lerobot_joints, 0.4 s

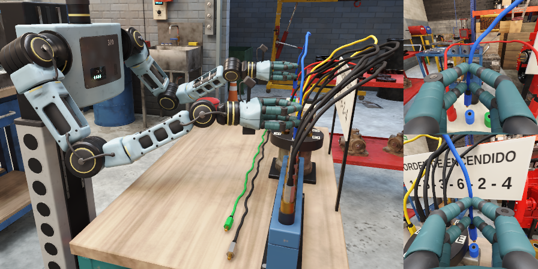R joints 25 3 -19 94 -2 -27 105, 693 -84 195, 96 26 0, 26 -96 -6, 0, tips 19 -5 131, 19 7 133, -19 10 133, -19 -7 133. L joints 20 27 -6 105 -8 -37 121, 671 342 233, 99 16 0, 16 -99 -5, 0, tips 18 4 131, 19 -9 132, -19 -13 131, -19 4 131. Torso joints 635. Base. Camera 705 -871 417, -28 90 -34, 95 30 0
{"right_j1.pos": 25.0, "right_j2.pos": 2.9, "right_j3.pos": -18.8, "right_j4.pos": 93.6, "right_j5.pos": -1.5, "right_j6.pos": -26.6, "right_j7.pos": 105.4, "right_grip.pos": 0, "right_thumb_x.pos": 18.7, "right_thumb_y.pos": -4.9, "right_thumb_z.pos": 131.3, "right_index_x.pos": 18.6, "right_index_y.pos": 7.3, "right_index_z.pos": 132.6, "right_middle_x.pos": -18.6, "right_middle_y.pos": 10.1, "right_middle_z.pos": 133.0, "right_ring_x.pos": -18.6, "right_ring_y.pos": -7.3, "right_ring_z.pos": 132.6, "left_j1.pos": 19.9, "left_j2.pos": 27.0, "left_j3.pos": -6.0, "left_j4.pos": 105.2, "left_j5.pos": -8.0, "left_j6.pos": -37.4, "left_j7.pos": 121.1, "left_grip.pos": 0, "left_thumb_x.pos": 18.2, "left_thumb_y.pos": 3.6, "left_thumb_z.pos": 130.7, "left_index_x.pos": 18.6, "left_index_y.pos": -9.3, "left_index_z.pos": 131.6, "left_middle_x.pos": -18.6, "left_middle_y.pos": -13.2, "left_middle_z.pos": 131.4, "left_ring_x.pos": -18.6, "left_ring_y.pos": 4.1, "left_ring_z.pos": 131.2, "t1.pos": 635.3, "forward.pos": 0.0, "left.pos": 0.0, "turn_left.pos": 0.0}

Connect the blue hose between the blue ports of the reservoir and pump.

{"right_j1.pos": 25.2, "right_j2.pos": 3.2, "right_j3.pos": -18.7, "right_j4.pos": 93.5, "right_j5.pos": -1.2, "right_j6.pos": -26.6, "right_j7.pos": 105.3, "right_grip.pos": 0, "right_thumb_x.pos": 18.6, "right_thumb_y.pos": 30.0, "right_thumb_z.pos": 104.4, "right_index_x.pos": 18.6, "right_index_y.pos": -41.1, "right_index_z.pos": 84.8, "right_middle_x.pos": -18.6, "right_middle_y.pos": -39.6, "right_middle_z.pos": 86.1, "right_ring_x.pos": -18.6, "right_ring_y.pos": 40.3, "right_ring_z.pos": 85.7, "left_j1.pos": 20.1, "left_j2.pos": 26.7, "left_j3.pos": -6.1, "left_j4.pos": 105.1, "left_j5.pos": -8.3, "left_j6.pos": -37.5, "left_j7.pos": 121.1, "left_grip.pos": 0, "left_thumb_x.pos": 18.2, "left_thumb_y.pos": -28.3, "left_thumb_z.pos": 105.5, "left_index_x.pos": 18.6, "left_index_y.pos": 37.7, "left_index_z.pos": 88.0, "left_middle_x.pos": -18.6, "left_middle_y.pos": 34.0, "left_middle_z.pos": 89.7, "left_ring_x.pos": -18.6, "left_ring_y.pos": -39.7, "left_ring_z.pos": 87.3, "t1.pos": 635.3, "forward.pos": 0.0, "left.pos": 0.1, "turn_left.pos": 0.0}
